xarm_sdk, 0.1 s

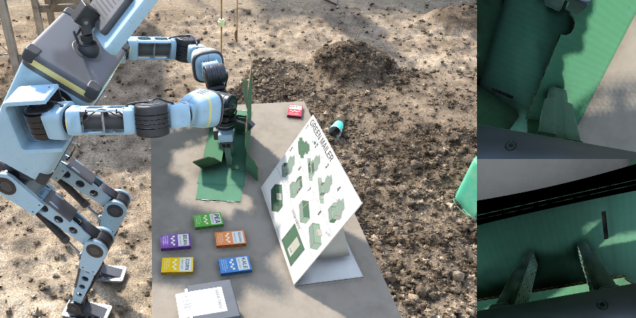R 595 -14 816, 11 1 -99, 7 -100 0, 50. L 542 112 839, 12 -14 -98, -97 -22 -8, 0. Base. Camera 817 -1610 1948, -10 81 -58, 99 13 1
right.set_servo_cartesian([594.9, -14.4, 815.6, -179.9, -6.3, 3.9])
right.set_gripper_position(389)
left.set_servo_cartesian([542.4, 112.0, 838.5, -175.1, -9.4, -77.9])
left.set_gripper_position(0)
base.move(0.0, 0.0, 0.0)

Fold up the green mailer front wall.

right.set_servo_cartesian([594.0, -14.8, 796.6, -180.0, -5.5, 4.4])
right.set_gripper_position(390)
left.set_servo_cartesian([543.0, 111.0, 821.5, -176.3, -9.1, -77.8])
left.set_gripper_position(4)
base.move(0.2, 0.1, 0.0)
